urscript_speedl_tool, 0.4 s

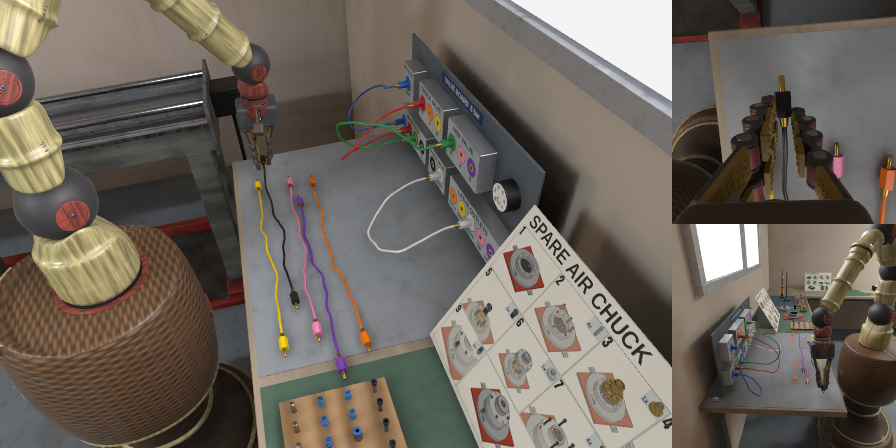R -250 689 1047, -11 98 18, 98 8 20, 13. Base. Camera 1506, -6 66 75, 100 9 0

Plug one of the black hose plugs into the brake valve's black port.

speedl(in_tool([-0.035, 0.034, -0.192, -0.17, 0.05, 0.63]), a=5)
rq_move(255)
set_base([0.000, 0.000, 0.000])
